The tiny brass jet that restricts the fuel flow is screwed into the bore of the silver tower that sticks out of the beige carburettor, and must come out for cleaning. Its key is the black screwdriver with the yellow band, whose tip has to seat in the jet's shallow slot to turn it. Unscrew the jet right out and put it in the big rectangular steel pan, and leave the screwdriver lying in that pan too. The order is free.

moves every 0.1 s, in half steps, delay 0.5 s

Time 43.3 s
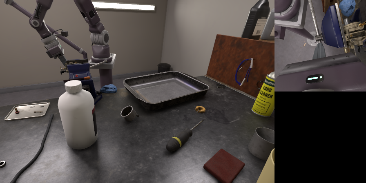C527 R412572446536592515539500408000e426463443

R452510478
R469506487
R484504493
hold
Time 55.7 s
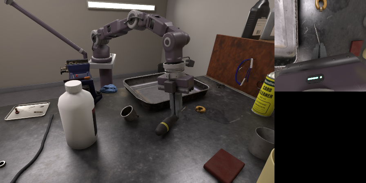C527 R539580364516598487574479436004e501505428

R470464544501430513500e488460518
R468464545503428512500
R468466545503428512500
R468468543503428512500
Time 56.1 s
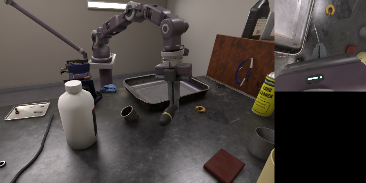C527 R534571370515599492593483467004e497496430

R468472543502430510500
R470478542503430507500
R471482542505428507500
R471486542507428506500
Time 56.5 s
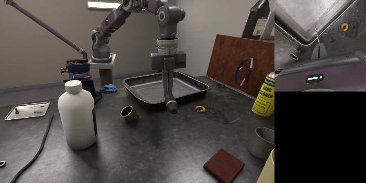C527 R528564379509600499598491517004e494487434

R471490542508428503500
R471492542508428503500
R471492542508428503500
R471492540508428503500
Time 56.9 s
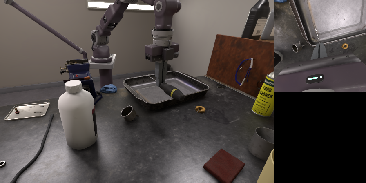C527 R523560387504600504582494557004e490479437

R471494540510428503500
R471496540510428503500
R470498538509430501500
R473504539511430500500
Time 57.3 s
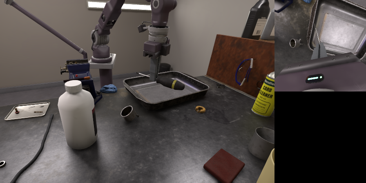C527 R516558396498599510539492592004e485474439

R474510538514430499500
R473514539516430498500
R473514539516430498500
R472516537516428498500
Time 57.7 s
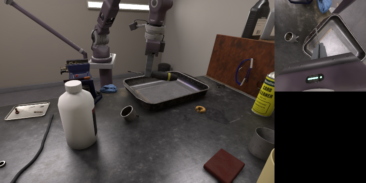C527 R511557403491599513495487599004e481470442

R472516537516430498500
R472516537516430498500e492492507
R474516536514432499500
R477522533514438499500
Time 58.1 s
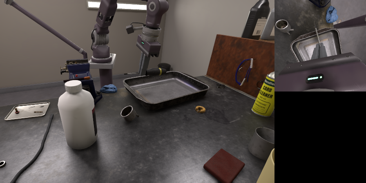C527 R505560411485597517449477583004e478468442

R480528525512450497500
R485534517508466499500
R494536511506480498500
R498532505502492499500
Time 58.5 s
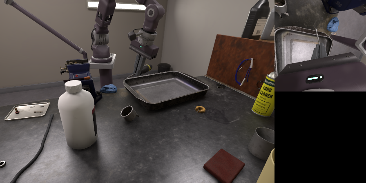C527 R500563419477596518416471546004e476466443

R498524501
R500512500
hold
hold
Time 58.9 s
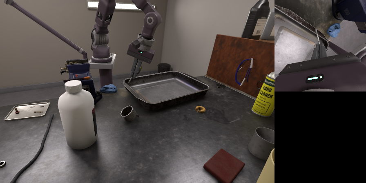C527 R497570423473595517407470519004e476467442

hold
hold
hold
hold
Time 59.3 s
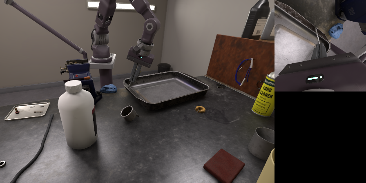C527 R496573423473595517407470519004e477469441

R496500500
R493502499
R490506497503502501500
R490508497
R493508499
R496508500500500500511
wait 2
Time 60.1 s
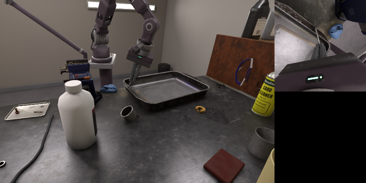C527 R496573423473595517407470519004e477469441

hold
hold
hold
hold
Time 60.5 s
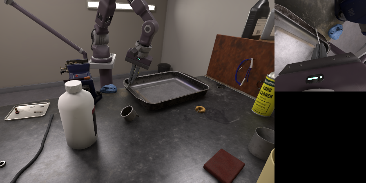C527 R494575422473594518407469520004e477469440

hold
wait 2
R502492499
R502484499
R502472499496502501500
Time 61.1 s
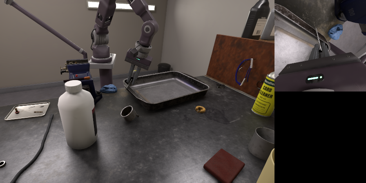C527 R494575422473595518407469520015e477469440

R500462500493504503539
R500460500484506509500
R497462503474510515500
R496470506461516522500
R494474507450518526500
R492480507446512526500
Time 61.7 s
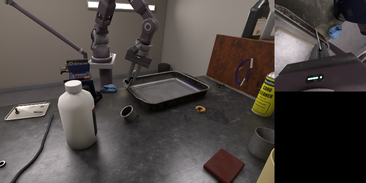C527 R495571422472595517407469521015e476467443

R491482510443504525500
R489486511443494525500e538502547
R489488511443484525500e537510528
R492492512444476522500e542520513
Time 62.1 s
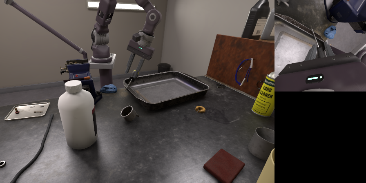C527 R494563423460592496415465539054e480463453

R496494512443472519500e552532505
R503496512443470514500e566548499
R509500512444470510500e580566496
R513506512445472503500e590586494
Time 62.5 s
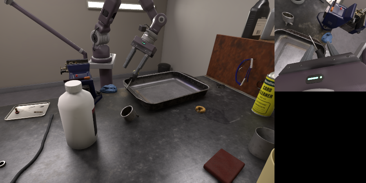C527 R492560425447577465420468550054e488463463

R515512511447472497500e594608486
R516516509454474493500e584620477
R517518506461476490500e567622473
R515514505472482490500e544596480
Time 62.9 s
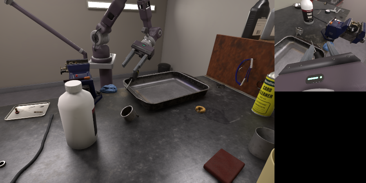C527 R492559427450549428413476544054e500472464

R512510502482488492500e527566487
R504504500491494495500e512532493
R502502499
R500500500
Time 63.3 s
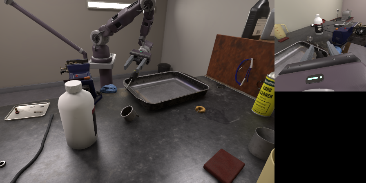C527 R495561429468521408405492532054e517495460

hold
hold
hold
hold
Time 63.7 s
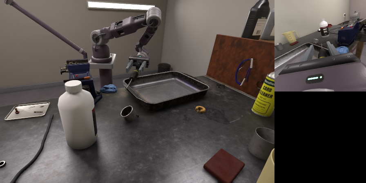C527 R497563430476511404403500524054e521503459

R500506500
R498514501
R498526501498502501500e510534494
R498534501e512544491
R500532500e510542492
R500528500
R500520500
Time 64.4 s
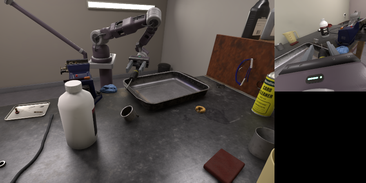C527 R497564430476511404403500524054e521505459

R500512500
hold
R500502500
R500500500500500500460
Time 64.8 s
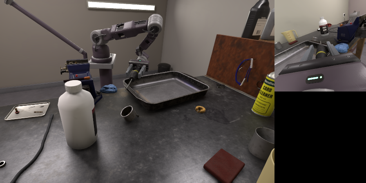C527 R497571430475510404403500525054e523513457

R500500500500500500460
R500500500500500500460
R500500500500500500460
R500500500500500500490
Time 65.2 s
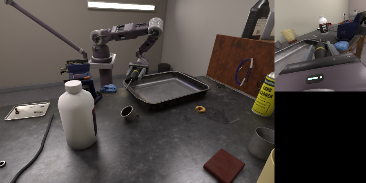C527 R497572430475510404403500525054e524514457

R500500500500500500490
R500500500500500500490
hold
hold
hold
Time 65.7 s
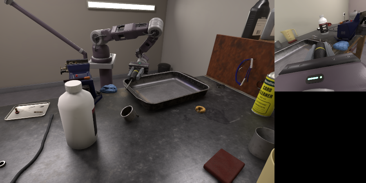C527 R497572430475510404403500525034e524514457

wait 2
R500492500500502500500
R498480501500504500500
R491464499496508495500
R483454494489514489500
R465448488477524481500
R448446484467532472500
R436452487459538463500
R435462494455542458500
R440474507454546454500e489494478
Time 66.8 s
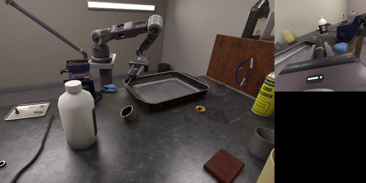C527 R496567430471510405404503529034e522508457

R451484522454546454500e487500473
R464496540452544457500e494502485
R474506554452544457500e499504492
R485516564452542457500e502504499
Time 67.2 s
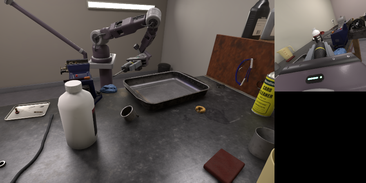C527 R485557427451497413417531546034e519502457

R490522566452540455500e500504496
R490524556447530459500e499504492
R484520536443522460500e496504489
R480516515441512466500e494504485
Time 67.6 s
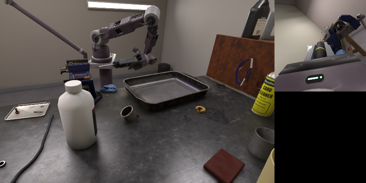C527 R476555433425491435448569550034e518502453

R478512500443504471500e494500490
R481508495458500480500e496502489
R487504494471500488500e495504487
R494502496486500493500e495502487
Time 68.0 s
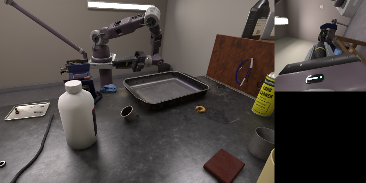C527 R474559445410497457484594529034e518503452

R497500499495500498500
hold
hold
hold
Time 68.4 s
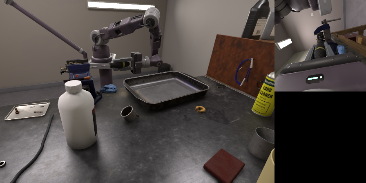C527 R469561445408500461502600495034e517504450

hold
hold
R499500498533500513500
R497500497567500527500
R495500498583500536500e489512472
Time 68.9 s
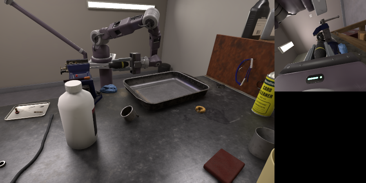C527 R469561445408500461504599490034e516504449

R495500498584500537500e496506489
R497498499584500537500e500500500
R497500499583500536500e501496502
R497500499585498535500e501498502
R497500499580498533500e499500498
R499500498552500522500e499502496
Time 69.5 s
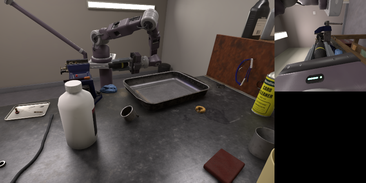C527 R468561444408500461486593534034e514506444

hold
hold
hold
hold
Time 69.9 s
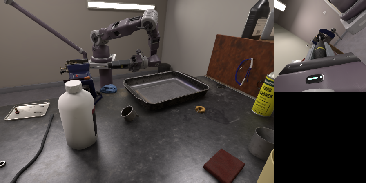C527 R468561444408500461467553578034e514505444

hold
hold
R496498500
R491498499
R488500496
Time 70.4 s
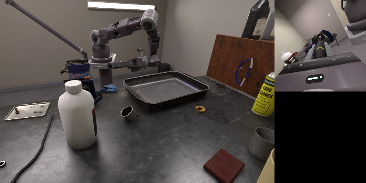C527 R468561444408500461464538585034e514506444

R485500495503500501500
R485500495
R490500496500500500500e500492506
R492500497e505490513
R492500497e505490513
hold
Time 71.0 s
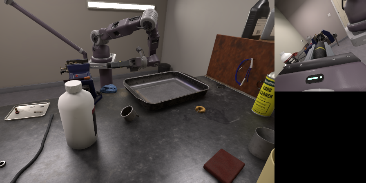C527 R465561443408500461464538585034e514505443

R495500498
hold
hold
hold
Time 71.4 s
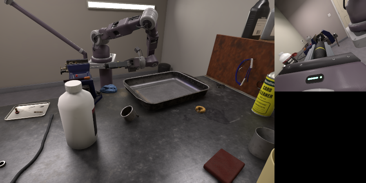C527 R464561443408500461464538585034e514504445

hold
R497500499
R496500500
R493500499
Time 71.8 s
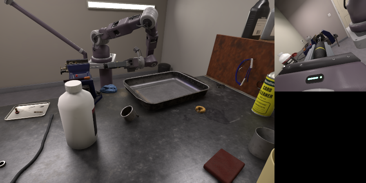C527 R463561442408500461464538585034e514504445

hold
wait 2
R499500498
R499500496
R500500496
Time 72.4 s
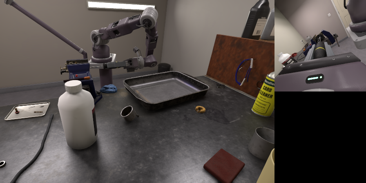C527 R462561442408500461464538585034e514504444

R500498496
R500498496
R500500496
R500500496
R500500496
hold
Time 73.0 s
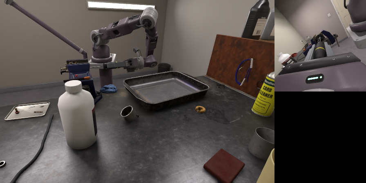C527 R462561442408500461464538585034e513503444

hold
R497500499508496503500
R494500502517496506500
R494500502533496513500
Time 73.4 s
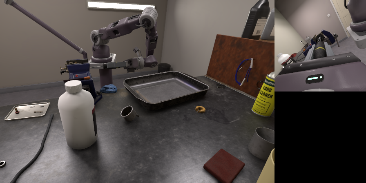C527 R462561441407500462465538586034e513503443

R496500500549498521500e499504496
R497500499565500528500e501500502
R497500499575500532500e503496507
R497500499581498534500e500502500
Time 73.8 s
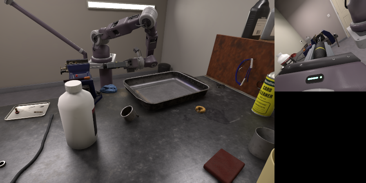C527 R462561441408500462464535587034e513504443

R498500501581500534500e500502500
R500500500578500533500e499502498
R500500500575500532500e499502498
R500500500565500528500e499504496
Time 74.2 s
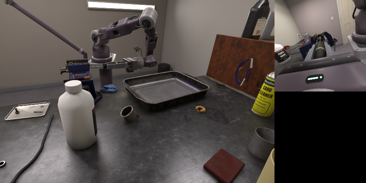C527 R462561442408500461461489592034e513504443

R501500502549500521500e501500504
R503500501529500512500e503498507
R505500502507500501500
R505500502478500489500
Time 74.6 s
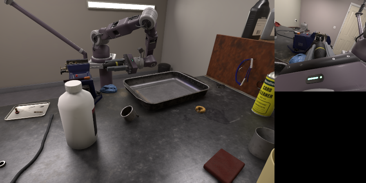C527 R462561442408500461469441574034e513504443

R503500501451500479500e508492520
R500500500422500467500e512490530
R500500500401500458500e510490526
R501498502391500453500e505494513
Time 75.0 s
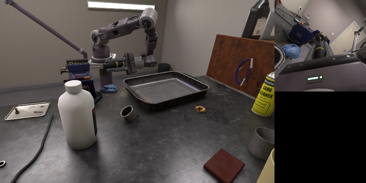C527 R462561442408500461478418553034e513504443

R501498502386500451500e499500498
R500500500386500451500e499500496
R500500500388502452500e499502498
R500500500387502450500e499500498
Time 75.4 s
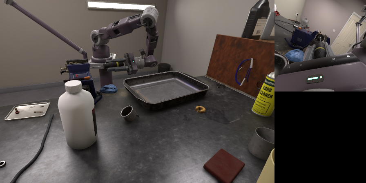C527 R462561442408500461464459584034e515502449

R500500500386500451500e501500502
R500500500387500450500e500500500
R500500500387500450500e501500502
R500500500386502451500e499500498
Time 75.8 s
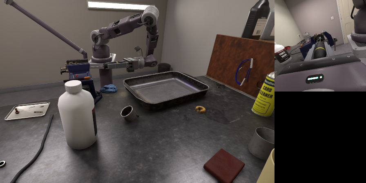C527 R462561442408500460463533587034e515502449

R500500500386502451500e501502502
R500500500386500451500e504496511
R500500500393500453500e505494513
R500500500432500469500e503496507
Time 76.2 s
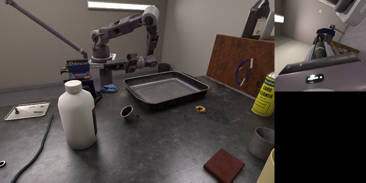C527 R463561442408500460486593533034e515502449

R500500500471500488500
R500500500495500498500
hold
hold
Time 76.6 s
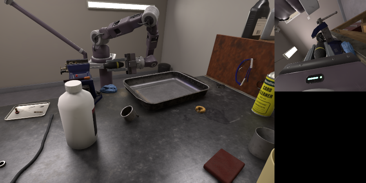C527 R463561442408500461522583449034e516501450

R497500499
R495500498
R495500498
R497498499
